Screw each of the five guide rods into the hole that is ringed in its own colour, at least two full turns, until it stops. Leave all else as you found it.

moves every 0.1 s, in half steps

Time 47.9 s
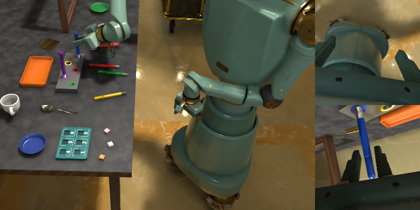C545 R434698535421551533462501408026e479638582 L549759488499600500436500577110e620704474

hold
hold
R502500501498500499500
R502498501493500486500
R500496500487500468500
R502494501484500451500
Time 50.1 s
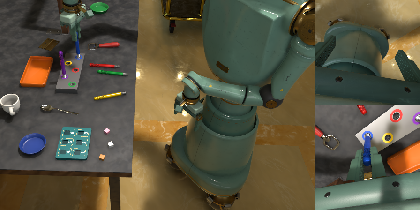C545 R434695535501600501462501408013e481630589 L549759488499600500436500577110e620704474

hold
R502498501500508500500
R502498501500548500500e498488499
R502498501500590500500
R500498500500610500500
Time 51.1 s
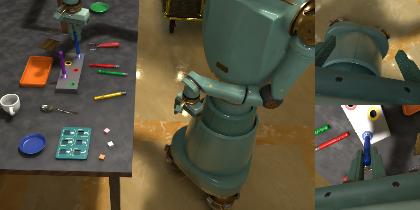C545 R434695535501600500406500533013e480626589 L549760488499600500436500577110e620704474

R500498500500614500500
R500498500500614500500
R500498500500614500500
R500498500500614500500
R500498500500614500500e499484494
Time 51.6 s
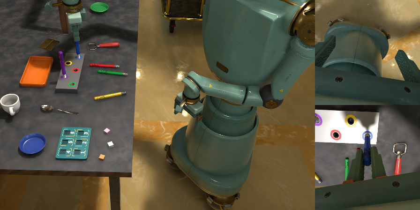C545 R434695535501600500484500599013e480624588 L549759488499600500436500577110e620704474

R500498500500612500500
R500498500502614501500
R499498502502614501500
R499498502499614502500
R499498502501606503511e499486494
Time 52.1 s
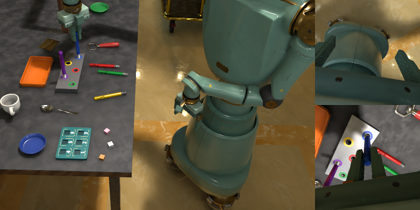C545 R434695535500600500578500563013e480621588 L549759488499600500436500577110e620704474

R499498502502566501500
R500498500500524500500
hold
R502500501500492500500
R502500501500452500500
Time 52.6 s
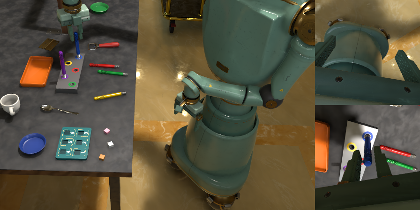C545 R434695535501600501586499552024e480619587 L549759488499600500436500577110e620704474

R502498501500408500500
R500498500500386500500
R500500500500384500500e501508503
R502500501500382500500
R502498501500382500500
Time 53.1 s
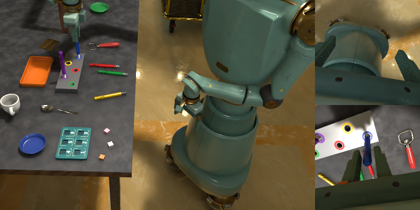C545 R434695535500600500497500600024e480622588 L549760488499600500436500577110e620704474

R502500501500384500500
R500500500500384500500
R501500498500384500500e500506500
R500498500502382501500
R500498500502382501500
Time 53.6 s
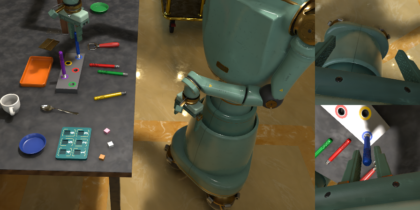C545 R434695535500600501410500543024e480625589 L549759488499600500436500577110e620704474

R502500501500384500500
R502500501500384500500
R500498500500382500500
R500498500500384500500e500504500
R501500498500384500500
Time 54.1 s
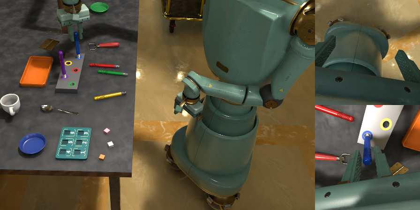C545 R434695535500600500420500441024e481628589 L549759488499600500436500577110e620704474

R503500499500382500500
R502500501500382500500
R500498500500384500500
R500498500500384500500
R502498501500384500500e502502504
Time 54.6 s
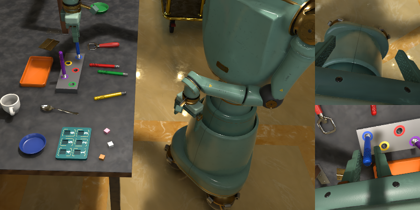C545 R434695535501600501516500401024e481631589 L549760488499600500436500577110e620704474

R502500501500392500476
R500498500499432502500
R500500500500476500500
R500500500500496500500
hold
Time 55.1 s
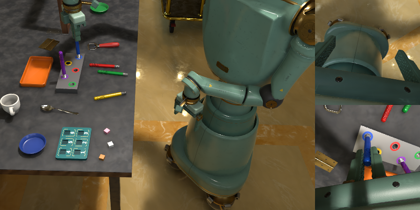C545 R434695535501600500555500416013e481632590 L549759488499600500436500577110e620704474

hold
R500500500500550500500
R500500500500598500500
R500500500499614502500
R500500500501616503500
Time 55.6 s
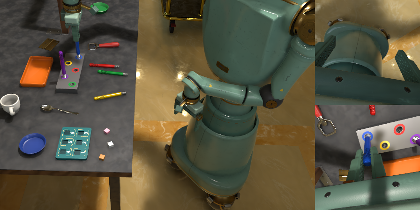C545 R434695535500600500490500401013e481631590 L549759488499600500436500577110e620704474

R500500500500616500500e500486500
R499500502500616500500
R500500500500616500500
R500500500500618500500
R499500502500616500500
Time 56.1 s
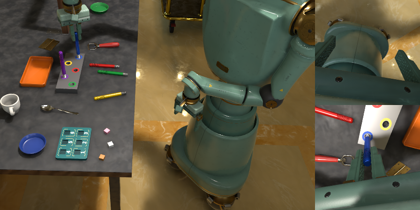C545 R434695535500600500407500463013e480628589 L549759488499600500436500577110e620704474

R501500503500616500500e500486500
R502500501500616500500
R502500501500618500500
R502500501500618500500
R502500501500616500500
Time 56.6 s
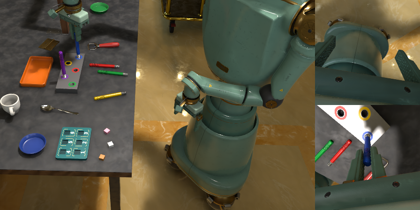C545 R434695535500600500425500566013e480626589 L549760488499600500436500577110e620704474

R502500501500618500500e497484493
R502500501500616500500
R502500501500616500500
R502500501500616500500
R502500501500616500500
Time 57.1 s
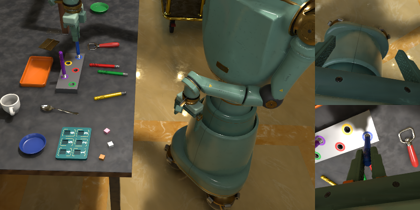C545 R434695535500600500524500597013e480623588 L549759488499600500436500577110e620704474

R502500501500616500500
R502500501500618500500e500482496
R500500500500610500511
R500498500500568500500
R500498500500524500500
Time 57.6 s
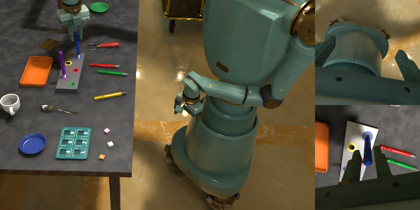C545 R434695535501600500589499546024e480619587 L549760488499600500436500577110e620704474

hold
R502500501500492500500
R502500501500450500500
R500498500500406500500
R501498498500386500500
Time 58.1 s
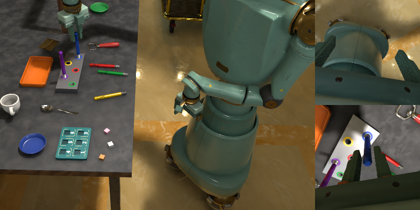C545 R434695535501600500559499581024e480621587 L549759488499600500436500577110e620704474

R500500500500384500500
R502500501500384500500e499510502
R502498501500384500500
R500498500500382500500
R500500500500382500500
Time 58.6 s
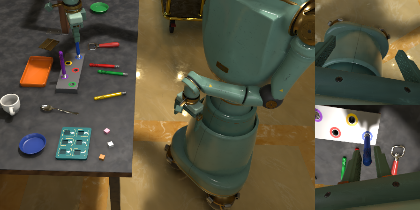C545 R434695535501600500455500589024e480624588 L549759488499600500436500577110e620704474

R500500500500384500500e502506504
R502500501500384500500
R503498499500384500500
R503498499500384500500
R500498500500382500500
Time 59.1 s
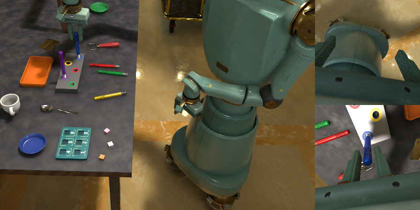C545 R434695535501600500400501502024e480627589 L549759488499600500436500577110e620704474

R500500500502382501500e500506500
R500500500502384501500
R500498500500384500500
R502500501500384500500
R502500501500382500500
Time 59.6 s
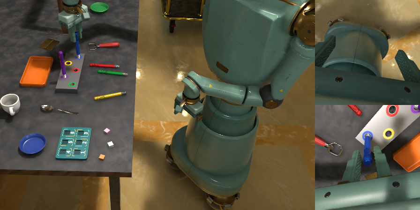C545 R434695535500600501452501412024e480630589 L549759488499600500436500577110e620705474

R500498500500382500500e502504501
R500498500500384500500
R502500501500384500500
R502502501500390500476
R500500500500432500500
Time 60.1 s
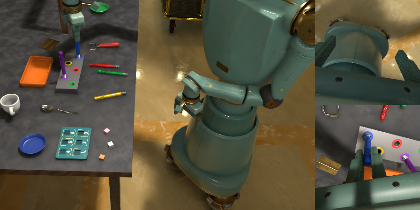C545 R434695535500600501551500414013e481632590 L549759488499600500436500577110e620704474

R500498500500476500500
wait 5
R500496500
hold
hold
R502496501500546500500
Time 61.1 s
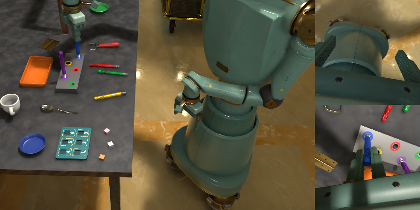C545 R434695535500600500555500416013e481632590 L549759488499600500436500577110e620704474

R500496500500592500500e498486499
R500496500500612500500
R500496500500612500500
R500496500500612500500
R502496501500612500500
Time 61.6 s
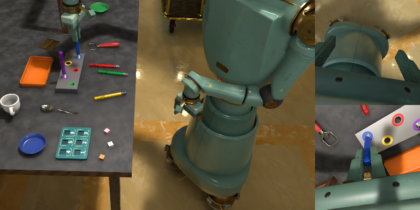C545 R434695535501600500462500407013e481630590 L549759488499600500436500577110e620704474

R502496501500612500500
R499496502500610500500e498486496
R501496503500610500500
R502496501500612500500
R502496501500612500500
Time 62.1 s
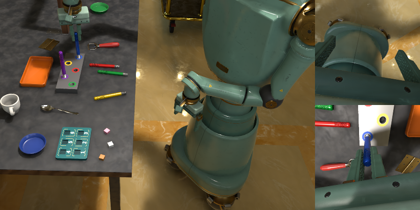C545 R434695535501600500401501486013e480628589 L549760488499600500436500577110e620704474

R502496501500612500500
R501496503500610500500e499484497
R502496501500612500500
R502496501500612500500
R502496501500612500500
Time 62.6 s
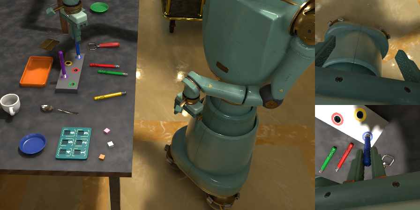C545 R434695535500600500438500579013e480625589 L549760488499600500436500577110e620704474

R502496501500612500500
R502496501500610500500
R502496501500612500500e499482494
R502496501500612500500
R502496501500612500500
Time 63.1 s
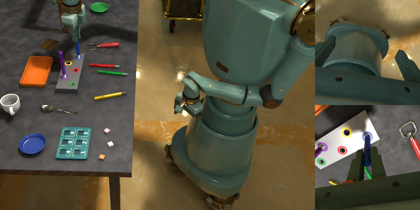C545 R434696535500600500537500593013e480622588 L549760488499600500436500577110e620704474

R502496501500608500500
R502496501500590500500
R502496501502564501500
R502496501502536501500
hold
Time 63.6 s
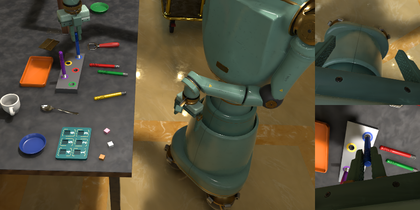C545 R434695535500600501588500547013e480620587 L549760488499600500436500577110e620704474

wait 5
R503494499
hold
hold
R503494499500520500500
R503494499498538499500
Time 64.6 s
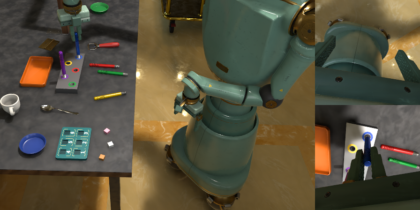C545 R434695535500600501593499538013e480620587 L549760488499600500436500577110e620704474

R502494501500540500500
R502496501500530500500
R502496501500518500500
hold
hold
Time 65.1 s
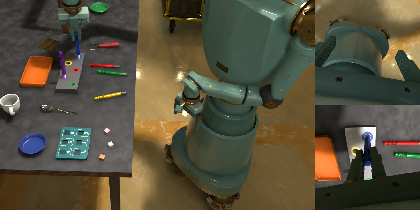C545 R434695535500600500598499520013e480619587 L549760488499600500436500577110e620704474

R502496501500500500525
hold
hold
hold
R502494501
R503462499e504480505
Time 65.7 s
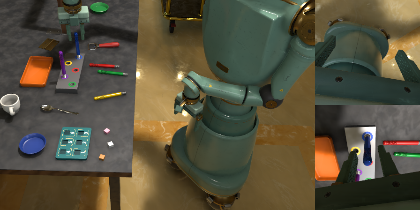C545 R434695536501600500598499520038e480619587 L549760488499600500436500577110e620704474

R503434495500494500500e507468507
R513452480500466500500
R523492465502432501500
R529514455502410501500
R530514453500400500488
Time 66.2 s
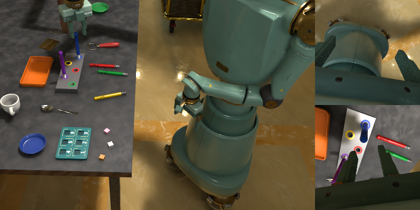C545 R438687529500600501580500559038e480616586 L549760488499600500436500577110e620704474

R529512455501394498500
R527514458501394498500
R526514460500396500500
R525514461498394499500e496510481
R526512464500396500500
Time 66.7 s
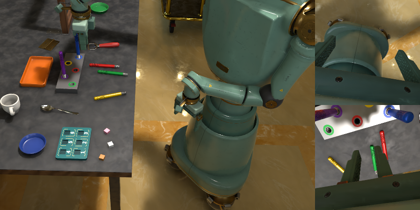C545 R445691517500600501494499600026e478620579 L549759488499600500436500577110e620704474

R527512462500396500500
R524512463500396500500
R523512465500394500500
R522514466500394500500
R523514465500394500500
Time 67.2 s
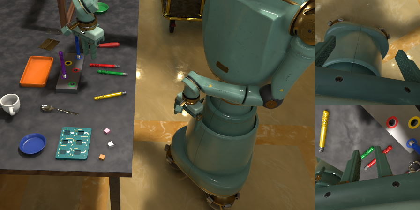C545 R451695507500600500414500550026e477626573 L549759488499600500436500577110e620704474

R523514465500394500500
R523514465500394500500e499516473
R523516465500396500500e500516471
R524516463500396500500
R526518464500394500500
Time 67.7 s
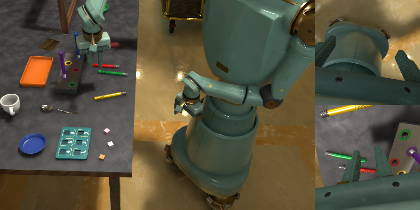C545 R457699497500600501410501455026e477631566 L549759488499600500436500577110e620704474

R524518463500394500500
R524520463500394500500
R525524461499396502500
R526530460499396502500
R524534463500398500500e508528465
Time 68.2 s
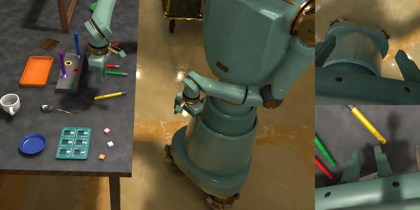C545 R464706487500600501488501401026e478639556 L549759488499600500436500577110e620704474

R517532473500420500500
R511528483500444500500
R504516493499470502500
R503504499
hold
